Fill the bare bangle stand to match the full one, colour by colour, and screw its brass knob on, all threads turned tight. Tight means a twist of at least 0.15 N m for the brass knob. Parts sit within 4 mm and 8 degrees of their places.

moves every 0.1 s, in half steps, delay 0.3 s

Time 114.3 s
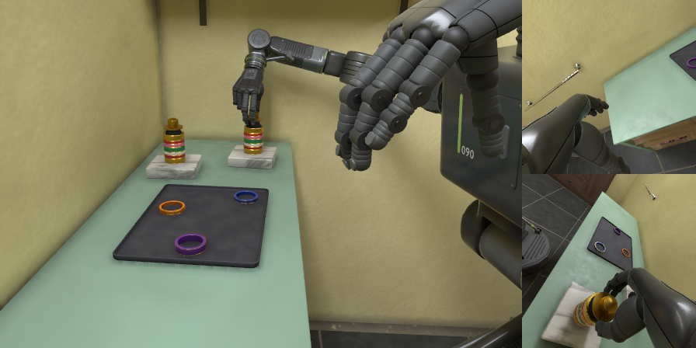C521 R496567538500600501465501406047t514514624i524577625m506577626r490540566l479539559e571532544 L533523325500600500599500514096t515512623i521394624m504394625r487393622l472396602e621492284

R500498500498602502500t501515498i500492498m500493497r500500497l500500497e566490507
R500498498500598502500t501514498i499493499r500500497
R500498498500596502500t502514498i499492499m499490498r500500497l501500498
R500498498500598502500m499491498r500500497l501501498
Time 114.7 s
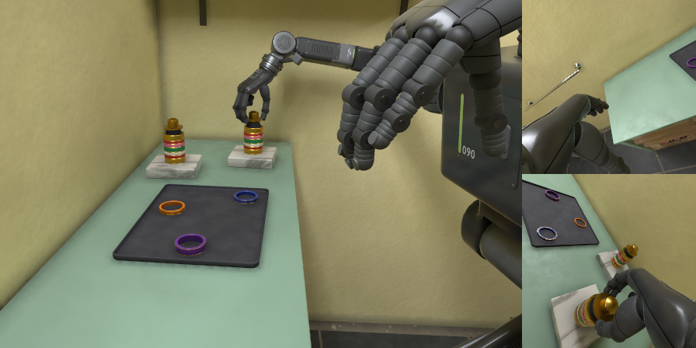C521 R496567538501600501410501456046t514516624i524576625m507577625r490540565l479539558e591528548 L533522325500600500599500514096t515512623i521394624m504394625r487393622l472396602e621492284

R500498498500602502500r500500497l501501498
R500498498500606502500r500500497l500500498
R500498498500610500500r500500497l500500498
R500498498500614500500
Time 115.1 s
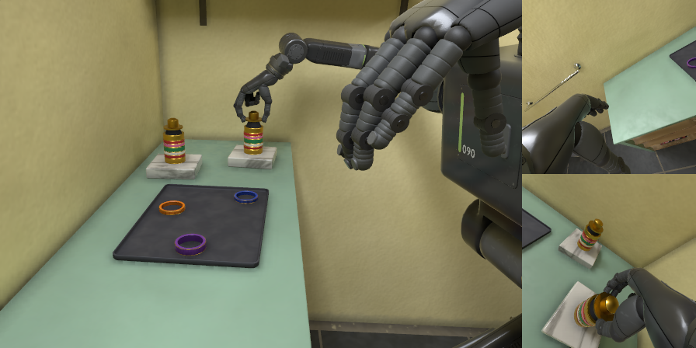C521 R496567538500600500401500512044t515517624i524575625m506576625r490540562l479540555e597527549 L533522325500600500599500514096t515512623i521394624m504394625r487393622l472396602e621492284

R500498498500618500500r500501498l500501498
R500498498500610500500
R500498496502574498500
Rr499501499l500501499
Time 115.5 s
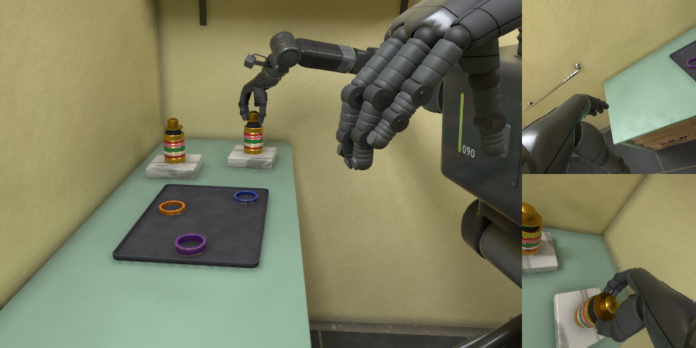C521 R496567538499600500443499582044t515517624i524575625m506576625r490540558l479540553e586529548 L533522325500600500599500514096t515512623i521394624m504394625r487393622l472396602e621492284

R502496498500506498500
hold
Rr500502499
R500498496500496498500t501507499i499496499m500496499r500501500
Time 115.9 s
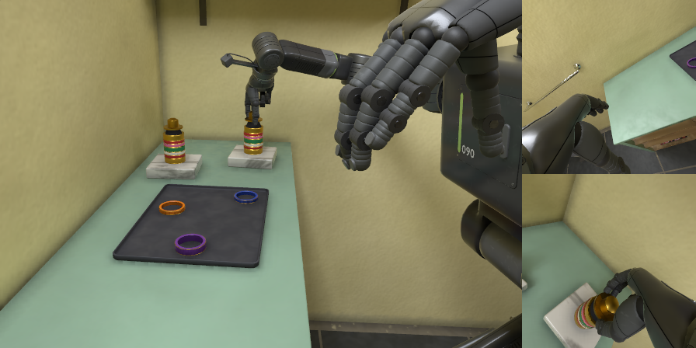C521 R496567538499600501482499598044t514516624i524575625m506576625r490542557l478542551e573533544 L533522325500600500599500514096t515512623i521394624m504394625r487393622l472396602e621492284

R500496496500488496500t499500500i500499500m500499500r500499500
R500496496498462496500t500499500i500501500m500501500
R502496496498426498500t500498500i500501500m500501500
R502498496498398500500t500498500i500502500m500502500
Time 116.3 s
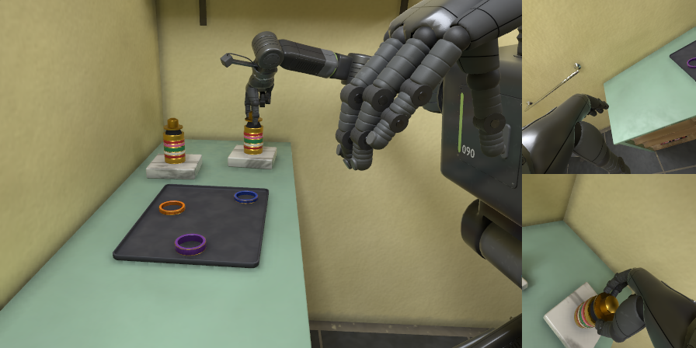C521 R496567538499600500482500598045t515516624i524576625m506576625r490543556l478542551e572533544 L533522325500600500599500514096t515512623i521394624m504394625r487393622l472396602e621492284

R504498498500384502500t500497500i500502500m500502500
R502496498498386502500t500497500i500503500m500503500e585476510
R502496500498392502500i500503500r500500502l500499501
R498498500498396502500r500500503
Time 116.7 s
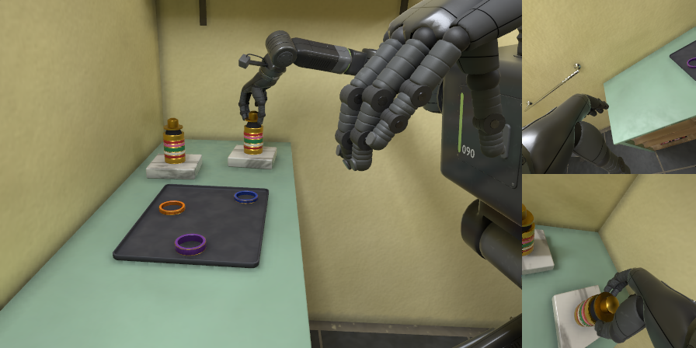C521 R496567538502600500434501575050t515514624i524578625m506580626r490541556l478542551e583530547 L533522325500600500599500514096t515512623i521394624m504394625r487393622l472396602e621492284

R500498500498402502500r500499504l501497503
R500498500498402502500r500498504l501499505
R500498500498400502500r500498503l500499503
R498498500498400502500r500500502l500500502
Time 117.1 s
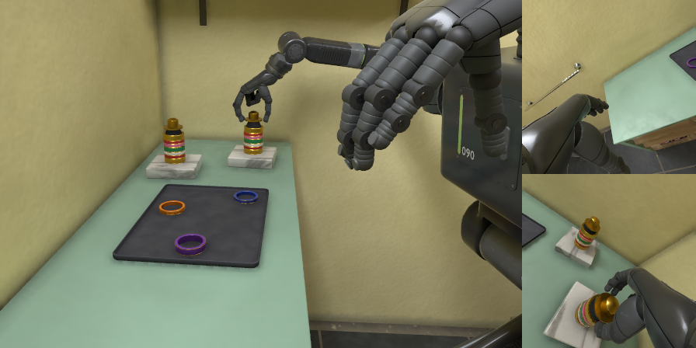C521 R496567537502600500401501511055t515511624i524581625m506582626r490541559l478541552e596526549 L533522325500600500599500514096t515512623i521394624m504394625r487393622l472396602e621492284

R498498500500396502500r500500502l500500502
R498498500500388500500r500500502
R500498498500384500500r500500502e393524478
R500500496500382500500l501500502
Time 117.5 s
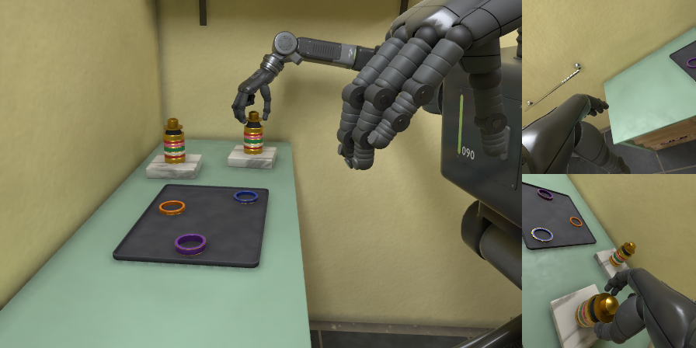C521 R497567538501600500416501446056t515511624i524581625m506582626r490539562l478539556e592528548 L533522325500600500599500514096t515512623i521394624m504394625r487393622l472396602e621492284

R500496496500406500500r500501502
R500498498500450498500
Rt500501500
hold
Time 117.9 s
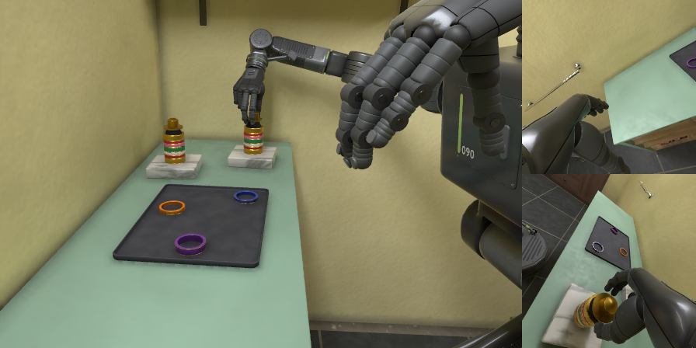C521 R496567538500600499479499402056t515511624i524581625m506582626r490540565l479539558e573532544 L533522325500600500599500514096t515512623i521394624m504394625r487393622l472396602e621492284

hold
R502500498502510500500t500503500i500497500m500497500
R502500498502524500500t500508500i500495500m500491500
R502500500502560500500t500501500i500495500m500495499
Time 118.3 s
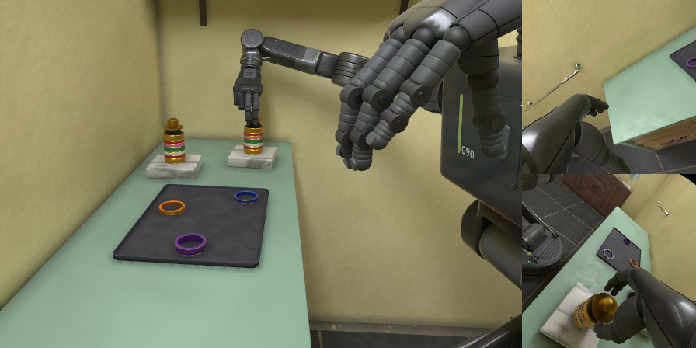C521 R496566538501600499491499400055t515512624i524581625m506582626r490540566l479539559e565533542 L533522325500600500599500514096t515512623i521394624m504394625r487393622l472396602e621492284

R502498500502592502500t501499500i500495500m500494499
R504498498502612502500i500495500m500499500
R504496498500614502500t501504500i499498500m500498500
R502496500500610502500t501511499i499497499m500496499r500500498l500500499e587480512
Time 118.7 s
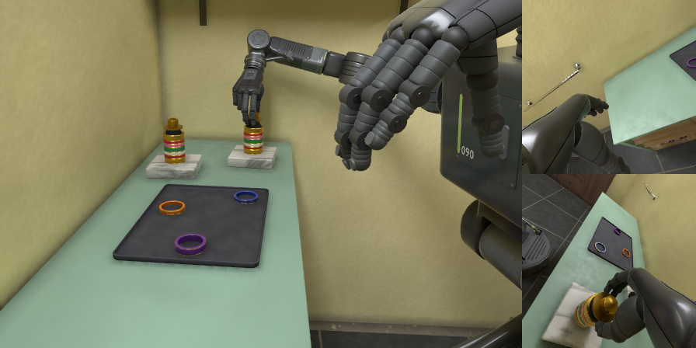C521 R496567538501600501473501404048t514514624i524577625m506576626r490540566l479539559e571533544 L533523325500600500599500514096t515512623i521394624m504394625r487393622l472396602e621492284

R500498502500606502500t501515498i499495499m500493498r500500497l500500497
R500498500500602504500i499493499m500491498r500500497
R500496500500600504500t500514498i499492499m500490498r500500497l501500498
R500496500500598502500r500500497l501501498
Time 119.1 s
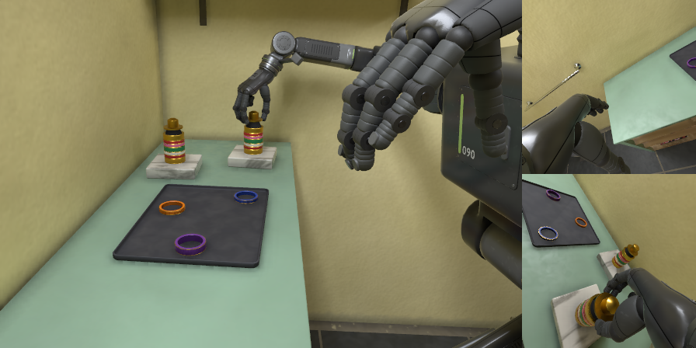C521 R497567538501600501410502456045t515516624i524575625m506577626r490540565l479540558e591528548 L533523325500600500599500514096t515512623i521394624m504394625r487393622l472396602e621492284

R500498500500600500500t500513498r500500497l501501498
R500498500502604500500r500500497l500500498
R500498500502610500500r500501497l500500498
R502498500502614500500
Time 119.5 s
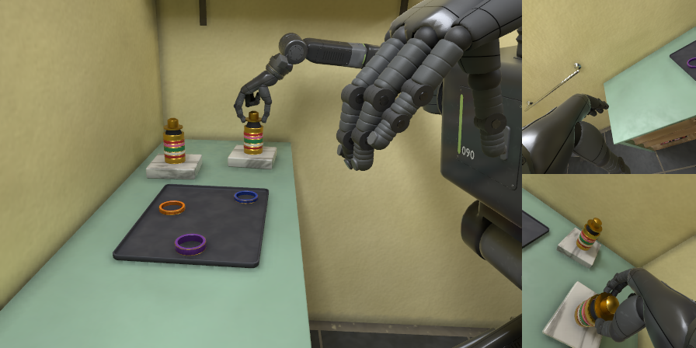C521 R496567538500600500401500515044t516517624i524575625m506577626r490540562l479540556e597526549 L533522325500600500599500514096t515512623i521394624m504394625r487393622l472396602e621492284

R502498500500616502500r500501498l500501498
R502496498500606500500e400530475
R502496498502568500500
R502496496502528498500t499513498m500490497r499501499l500501499
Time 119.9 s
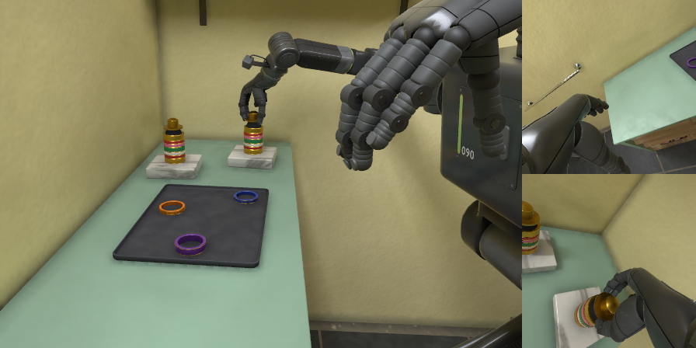C521 R496567538500600500445500584044t516517624i524575625m506576626r490541558l479540553e585530548 L533522325500600500599500514096t515512623i521394624m504394625r487393622l472396602e621492284

hold
R504496498
Rt499512499r500501499
R504496496500494500500t500506500i500496500m500495499r500501500
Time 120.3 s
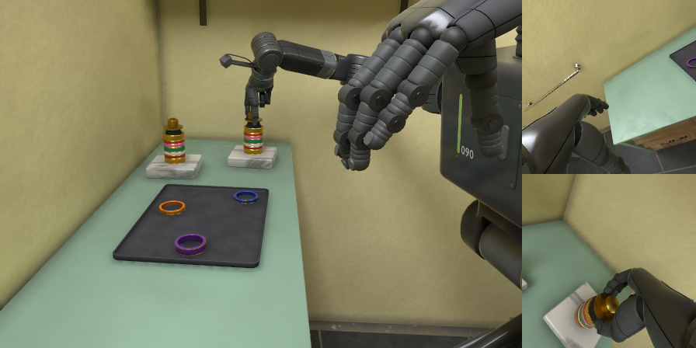C521 R496567538500600501483499599044t516517624i524575625m506576626r490542557l478542551e572534544 L533523325500600500599500514096t515512623i521394624m504394625r487393622l472396602e621492284

R504496496498486500500t500501500i500501500m500501500r500499500
R504496496498456500500t500499500i500501500m500501500r500499500
R502496496498420500500t499498500i500501500m500501500
R504496498500392500500t499497500i500501500m500502500
R502496498500382500500t499497500i500503500m500503500
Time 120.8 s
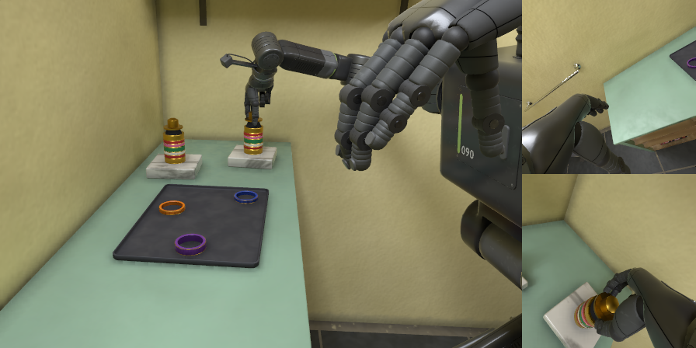C521 R496567538500600500479500598046t516516624i525576626m507577626r490542556l478542551e573534544 L533523325500600500599500514096t515512623i521394624m504394625r487393622l472396602e621492284

R502496496498384502500i499505500m500504500r500498502l501498502
R500496498498392502500r500499506l500499503e564484505
R500498500498396502500i499502500m500501500l501498506
R498496500498398504500r500500504l500499504
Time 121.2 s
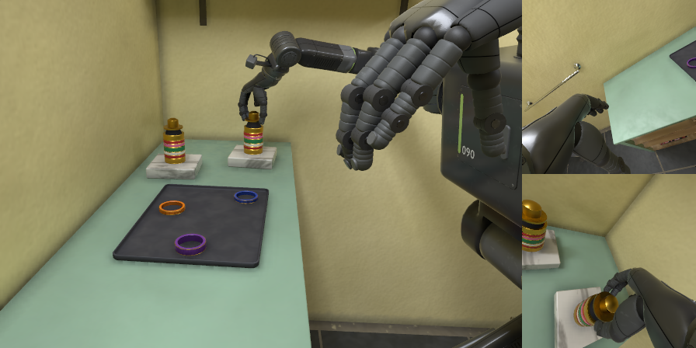C521 R497567538501600500425501566051t515513624i525579626m506580626r490541556l478542551e589528548 L533522325500600500599500514096t515512623i521394624m504394625r487393622l472396602e621492284

R500498500498400504500i500499500r500500502
R498496500500400504500m500499499r500500502l500500502
R498496498500398502500r500500502
R498498498500396500500r500500502
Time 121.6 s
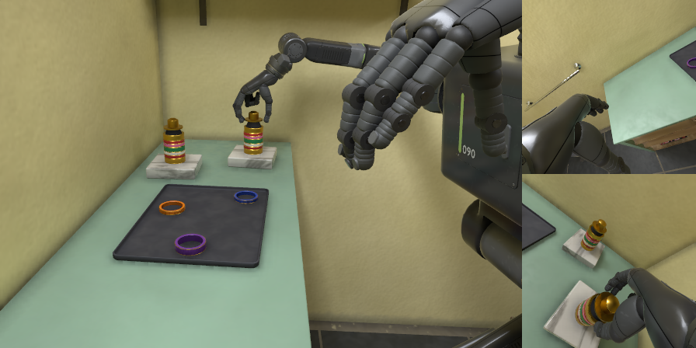C521 R497567538502600500400502500056t515512624i523583626m506583626r490540562l479540556e597526549 L533522325500600500599500514096t515512623i521394624m504394625r487393622l472396602e621492284

R498498498498390500500r500500502l500500501
R498498500500384500500
R498498498500382502500l501500501
R500498498500410500500
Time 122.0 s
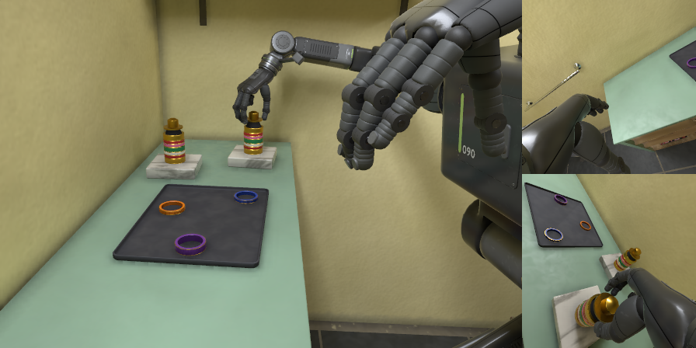C521 R497567538501600500423501436055t515512624i524582626m506582625r490540564l478540558e588529548 L533522325500600500599500514096t515512623i521394624m504394625r487393622l472396602e621492284

R500498496500454498500
hold
hold
hold
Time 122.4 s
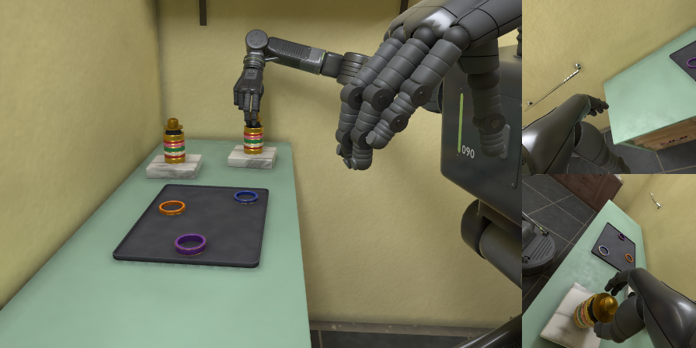C521 R496567538500600499487499401055t515512624i524582626m506582625r490540566l479539559e567533542 L533523325500600500599500514096t515512623i521394624m504394625r487393622l472396602e621492284

R500498502502510500500t500503500i500497500m500497500
R500498502502526502500t500509500i500492500m500491500
R502498502502560502500t500502500i500499500m500499500
R502498500502592500500t500506499i500499499m500499499r500500499l500500499
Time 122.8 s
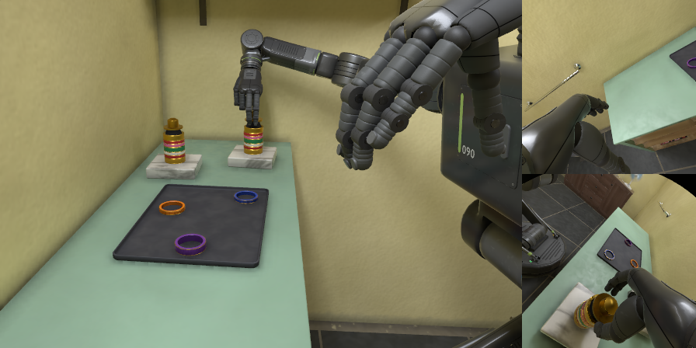C521 R497567538500600499492499400055t515511624i524582626m506582625r490540566l479540559e565533541 L533522325500600500599500514096t515512623i521394624m504394625r487393622l472396602e621492284

R502496500500612500500t501512498i500497499m500497499r500500497l500500497
R502496498500616502500t501513498i499494499m500494499e609474524
R502496496500610504500r500500497l501500497
R500496496500602504500t503513498i499491499m500492499r500500497
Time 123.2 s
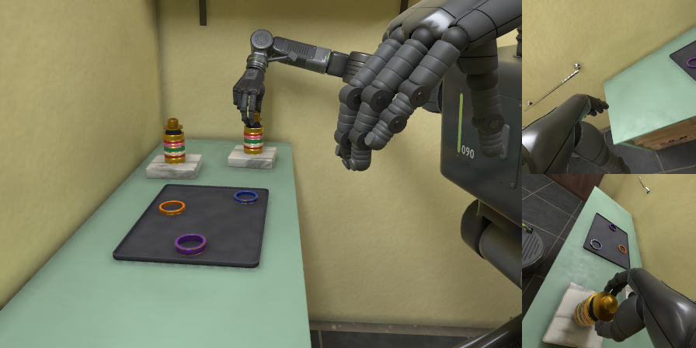C521 R496567538500600501457501410048t515515624i524579626m506578625r490540566l479540559e576532546 L533523325500600500599500514096t515512623i521394624m504394625r487393622l472396602e621492284

R500496496498598502500l500501498
R498496496500598502500t503514498r500500497l500500498
R498496496500598502500l500500498
R498496496500602502500r500501497l500501498
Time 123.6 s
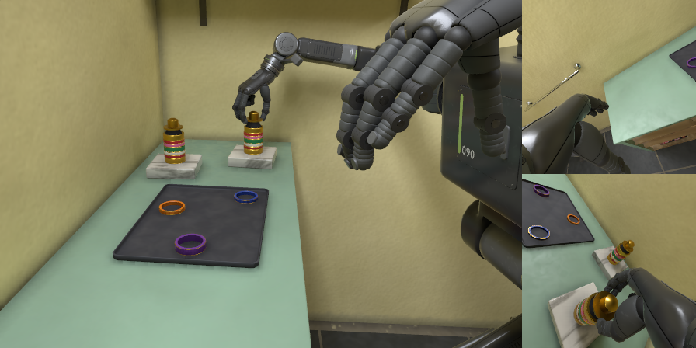C521 R497567539501600501410501456045t514518624i523578625m506577625r490540562l479540556e594527549 L533522325500600500599500514096t515512623i521394624m504394625r487393622l472396602e621492284

R498496496500606502500
R498496496502610500500
R496496496502616500500r500501499l500501499
R496496498502618500500
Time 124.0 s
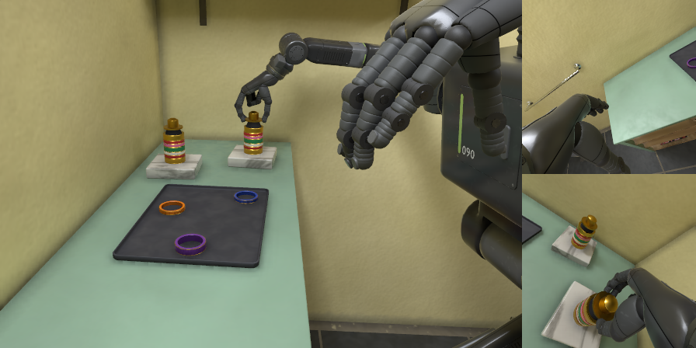C521 R497567538500600500402500521044t514517624i524577625m506576625r490540559l479540553e597525549 L533522325500600500599500514096t515512623i521394624m504394625r487393622l472396602e621492284

R496496498502610500500e395534476
R498496498502572500500t504515498i499493499r499501499l500500499
R498494498502532500500
hold
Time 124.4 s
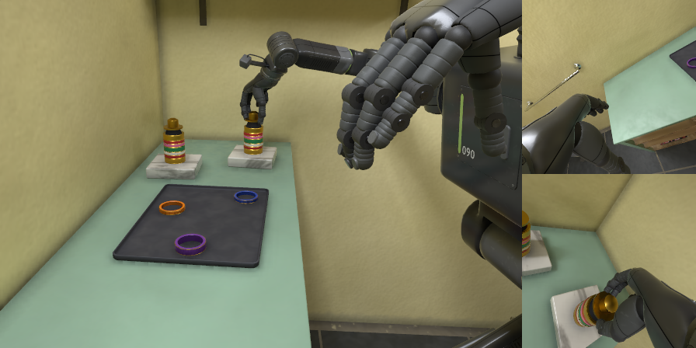C521 R497567538500600500443500582044t514517624i524577625m506576625r490541557l478542552e581531547 L533522325500600500599500514096t515512623i521394624m504394625r487393622l472396602e621492284

hold
hold
R494496498502492500500t502508499i500497500m500497499
R492496497500478500500t499500500i500499500m500499500
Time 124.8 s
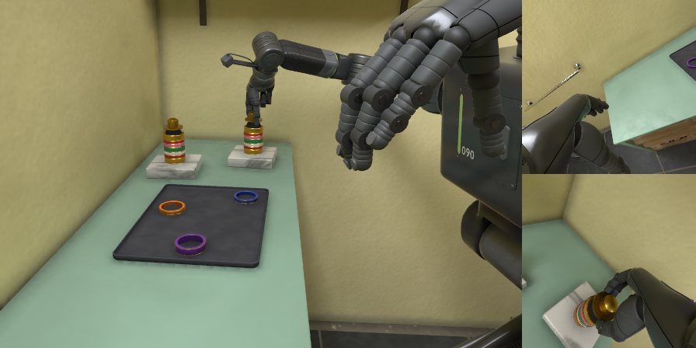C521 R497567538500600500482500598044t514517624i524577625m506576625r490542556l478542551e572533544 L533522325500600500599500514096t515512623i521394624m504394625r487393622l472396602e621492284

R494496498500444500500t500499500i500501500m500501500
R496496498500408500500t501499500i500502500m500501500
R500496498500388500500t501499500i500503500m500502500
R502496500500384500500t500498500i500503500m500502500
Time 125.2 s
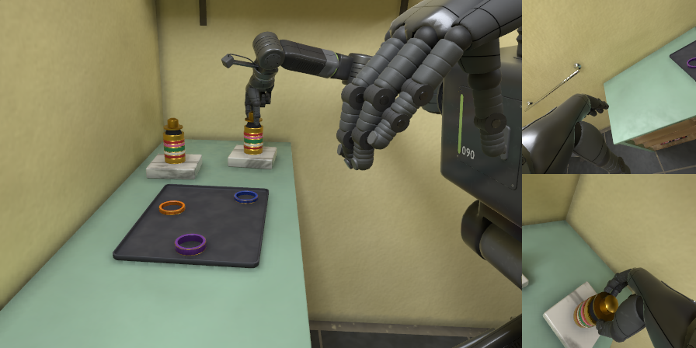C521 R497567538500600500479500598045t513517624i524577625m506576625r490542556l478542551e573533545 L533522325500600500599500514096t515512623i521394624m504394625r487393622l472396602e621492284

R502496500500390500500t499497500m500503500
R500496500500394502500t500497500i500502500m500503500l500500501
R498498500498398502500t501499500i500501500r500498503l500499501
R498498502498402502500r500498506l501498505
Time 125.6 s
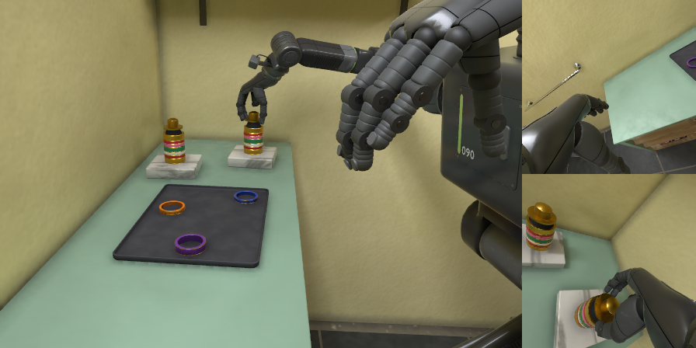C521 R496567538501600500420501560051t514513624i524580625m506579626r490542556l478542551e590528548 L533522325500600500599500514096t515512623i521394624m504394625r487393622l472396602e621492284

R500498502500404500500l501499503
R500498500500402500500l501499505
R500498498500398500500r500500502l501499504
R498498498498392500500r500500502l500499504
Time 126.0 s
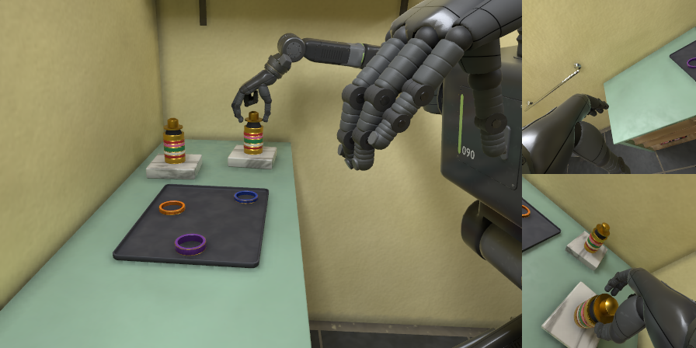C521 R496567538501600500400501493055t514511624i524581625m506582626r490540559l478541553e596526549 L533522325500600500599500514096t515512623i521394624m504394625r487393622l472396602e621492284

R498498498500386500500r500500502l500500502
R498498498500384500500r500500502
R500498498500390500500r500500502e384514463
R500498498500428498500
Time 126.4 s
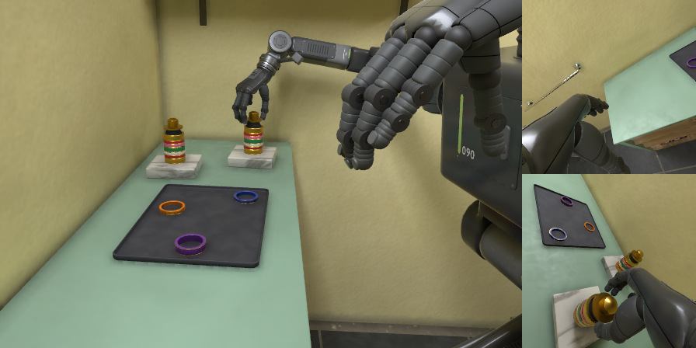C521 R496567538500600501428501431055t515512624i524581625m506582626r490540563l479539558e586529548 L533522325500600500599500514096t515512623i521394624m504394625r487393622l472396602e621492284

hold
R504498500502494498500
hold
hold
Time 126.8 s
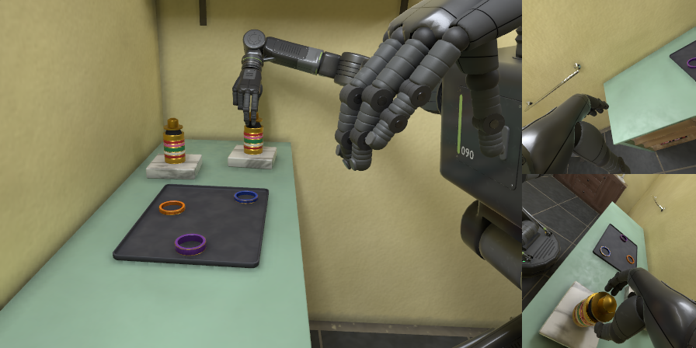C521 R495567538499600499489499401055t515512624i524581625m506582626r490540566l478539559e566533542 L533523325500600500599500514096t515512623i521394624m504394625r487393622l472396602e621492284

hold
R502500496500510500500t500506500i500494500m500494500
R504500496502526500500t500511500i500490500m500490500
R504500500502560500500t501505500i500498500m500498500
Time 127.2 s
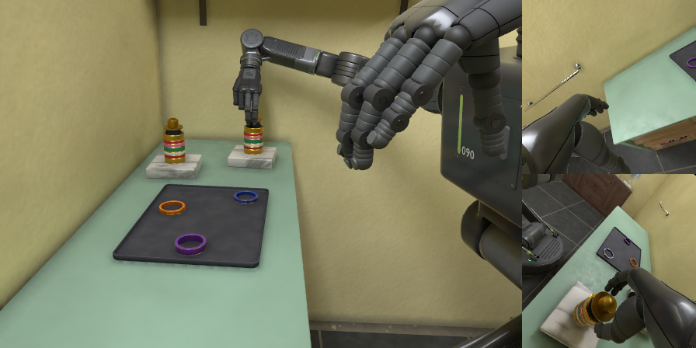C521 R496567538500600500491500400055t515512624i524581625m506582626r490540566l478539559e565533541 L533522325500600500599500514096t515512623i521394624m504394625r487393622l472396602e621492284

R502498500500592500500t502508499i500499499m500499499r500501498l501500498
R504496498500612500500t503514498i499496499m500498498r500500497
R502496496500616502500t503512498l501500497
R502496494500608502500t503514498i499491499m500493499r500500497
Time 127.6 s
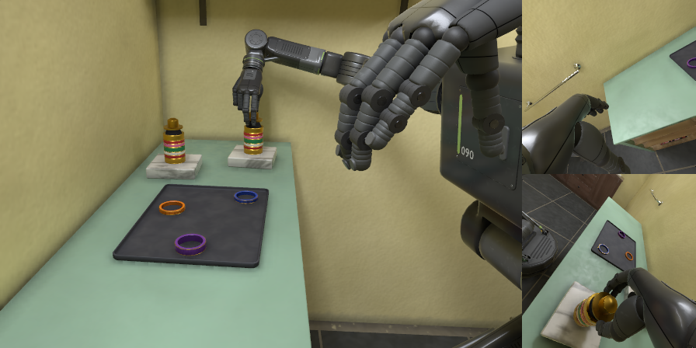C521 R496567538500600501473501404046t513515625i524576626m506576626r490540566l478539559e571533544 L533523325500600500599500514096t515512623i521394624m504394625r487393622l472396602e621492284

R500494494500602504500r500500497l501500498
R500494494500598504500r500500497l500500498
R500494494500596502500t504514498r500500497l500500498
R498496494500598502500
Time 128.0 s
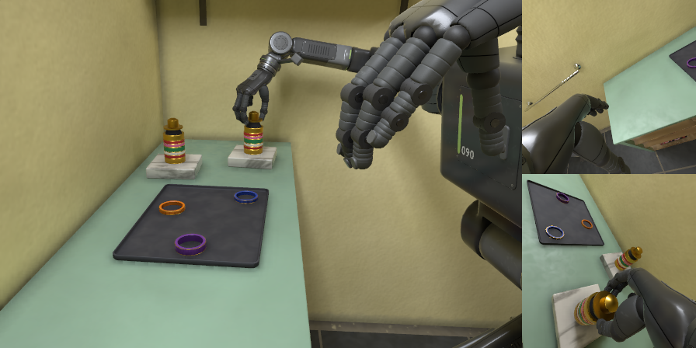C521 R496568539502600501414502449044t513518624i523577625m506576625r490540563l479539556e591528548 L533522326500600500599500514096t515512623i521394624m504394625r487393622l472396602e621492284

R498496494500600502500r500501497l500501498
R498496494502606502500
R496496494502610502500
R496496496502614502500r500501499l500501499
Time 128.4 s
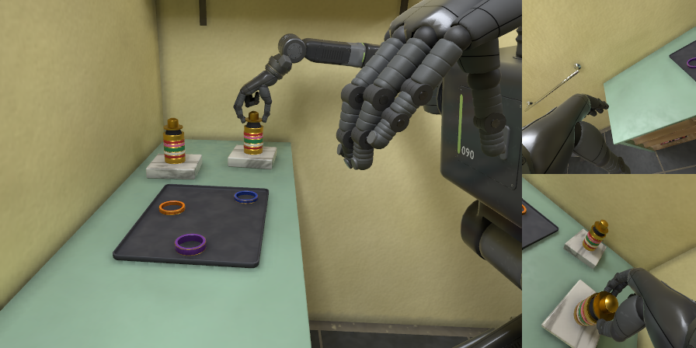C521 R497567538501600500401501513044t513517624i524577625m506576625r490540559l479540554e597525548 L533522325500600500599500514096t515512623i521394624m504394625r487393622l472396602e621492284

R496496496502616502500
R496496496502610500500e394538474
R496494496502572500500t505515498r500501499l500501499
R496494496502532500500
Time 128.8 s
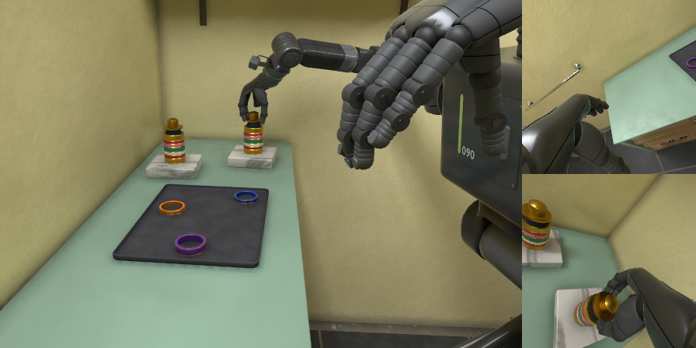C521 R497567538500600500436500577044t513517624i524577625m506576625r490541557l478541552e586529548 L533522325500600500599500514096t515512623i521394624m504394625r487393622l472396602e621492284

hold
hold
hold
R496494498500492500500t502507499i500496499m500497499
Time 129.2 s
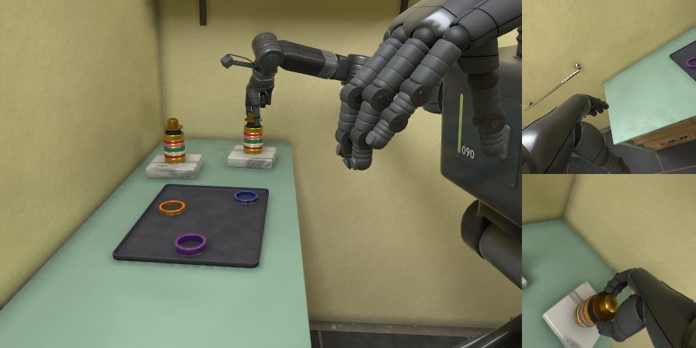C521 R497567538500600500482500598044t513517624i524577625m506576625r490542556l478542551e572534544 L533522325500600500599500514096t515512623i521394624m504394625r487393622l472396602e621492284

R494492498500478500500t499500500i500499500m500499500
R494492498500444500500t500499500i500501500m500501500
R496494498500408500500t500499500i500502500m500502500
R500496498498388500500t501499500i500502500m500502500
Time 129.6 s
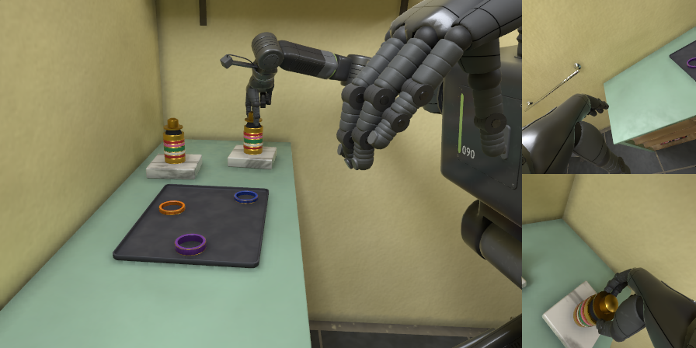C521 R497567538501600500481500598044t513517624i524577625m506576625r490542556l478542551e572534544 L533522325500600500599500514096t515512623i521394624m504394625r487393622l472396602e621492284

R502496500498384500500t500498500i500503500m500502500
R502496500498390502500t500497500i500503500m500503500
R500498500500396502500t500497500m500503500r500500501
R500498500500400502500t501498500r500498503l500500503e530498502
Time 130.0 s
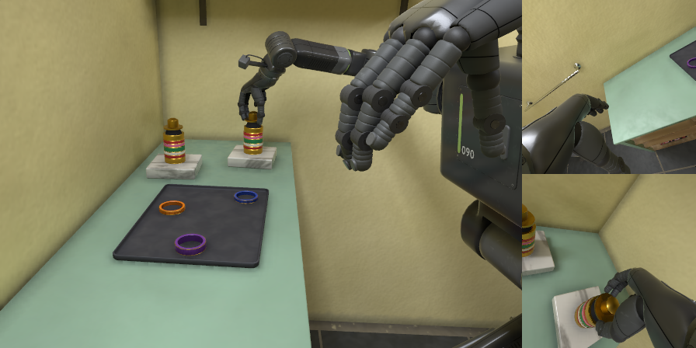C521 R496567538501600500433501574050t514514624i524579625m506579626r490542556l478542551e585529548 L533522325500600500599500514096t515512623i521394624m504394625r487393622l472396602e621492284

R500498500498402502500t501500500m501501500r500499506l500499504
R498496502498402502500r500499504l501497506
R500500502498400500500l501498503
R498498500500398500500t501500500r500500502l500500502
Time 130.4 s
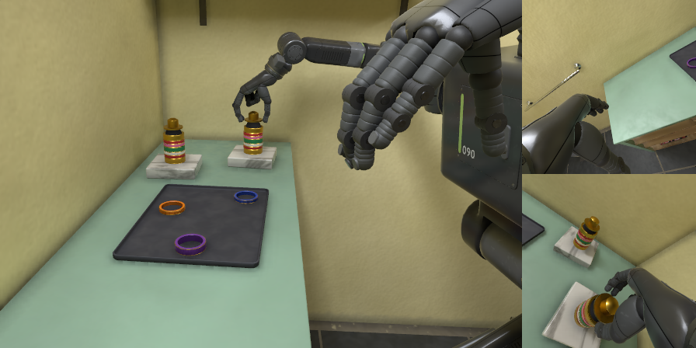C521 R496567538502600501401501511056t514511624i524582625m506582626r490541557l478542552e596525549 L533522325500600500599500514096t515512623i521394624m504394625r487393622l472396602e621492284

R498498498500392500500r500500502l500500502
R498498496500386500500r500500502
R500498498500382500500r500500502
R500498498500392500500r500500502l501500501
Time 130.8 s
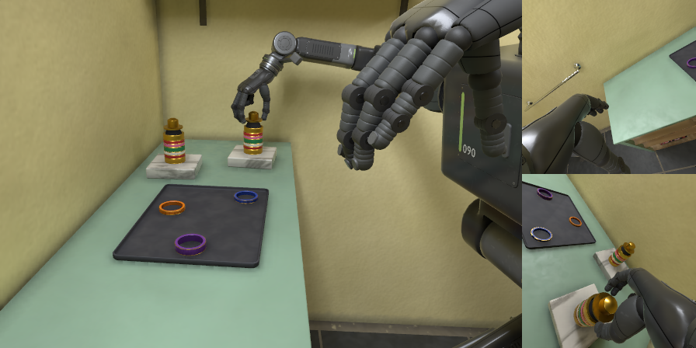C521 R496567538501600500416501446055t514512624i524582625m507582626r490540562l478540557e590528548 L533522325500600500599500514096t515512623i521394624m504394625r487393622l472396602e621492284

R500498498500428500500r500500502
R502498496500468498500l500499501
hold
hold
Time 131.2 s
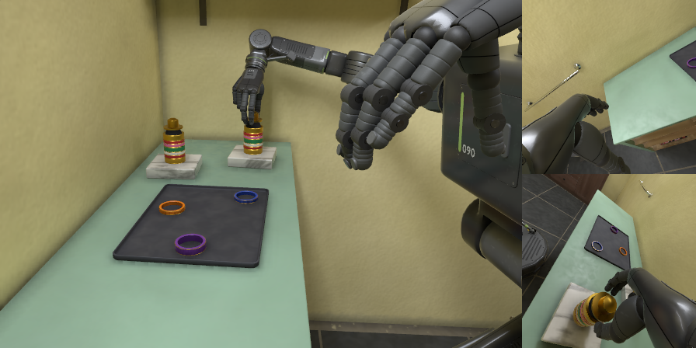C521 R496567538500600500477500403055t515512624i524582625m507582626r490540564l478540559e570532543 L533522325500600500599500514096t515512623i521394624m504394625r487393622l472396602e621492284

hold
R502498500502510500500t500506500i500494500m500494500
R504500502502526500500t500510500i500490500m500489500
R504500502502560500500t500505500i500498500m500498499
